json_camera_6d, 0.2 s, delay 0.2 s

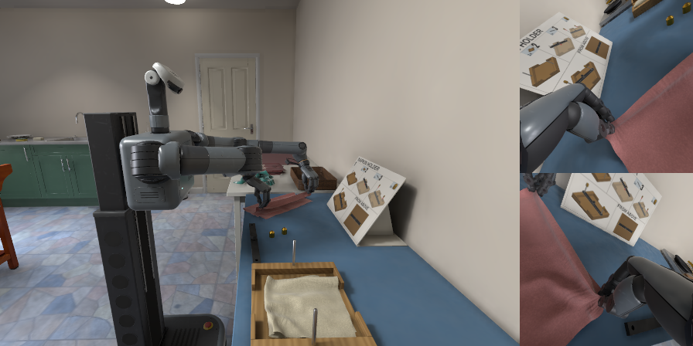R 13 147 1187, 1 97 25, 90 10 -42, 0, tips 17 38 123, 24 51 125, 6 52 125, -13 48 121. L 266 96 1379, 1 97 25, -54 -21 82, 0, tips 17 -39 124, 24 -54 125, 6 -53 126, -13 -48 121. Base. Camera 502, 0 -97 -25
{"right": {"position": [0.013, 0.147, 1.187], "rotation": [0.434, -0.224, 0.873, 0.901, 0.100, -0.422], "gripper": 0.000, "thumb": [0.017, 0.038, 0.123], "index": [0.024, 0.051, 0.125], "middle": [0.006, 0.052, 0.125], "ring": [-0.013, 0.048, 0.121]}, "left": {"position": [0.266, 0.096, 1.379], "rotation": [-0.844, 0.141, -0.518, -0.537, -0.208, 0.818], "gripper": 0.000, "thumb": [0.017, -0.039, 0.124], "index": [0.024, -0.054, 0.125], "middle": [0.006, -0.053, 0.126], "ring": [-0.013, -0.048, 0.121]}, "base": [0.000, 0.000, 0.000]}

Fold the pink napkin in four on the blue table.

{"right": {"position": [-0.003, 0.111, 1.197], "rotation": [0.416, -0.258, 0.872, 0.909, 0.151, -0.388], "gripper": 0.000, "thumb": [0.021, 0.067, 0.109], "index": [0.022, 0.030, 0.115], "middle": [0.006, 0.041, 0.119], "ring": [-0.013, 0.048, 0.121]}, "left": {"position": [0.252, 0.060, 1.389], "rotation": [-0.844, 0.142, -0.517, -0.536, -0.221, 0.815], "gripper": 0.000, "thumb": [0.022, -0.072, 0.107], "index": [0.022, -0.033, 0.116], "middle": [0.006, -0.040, 0.119], "ring": [-0.013, -0.048, 0.121]}, "base": [0.000, 0.000, 0.000]}
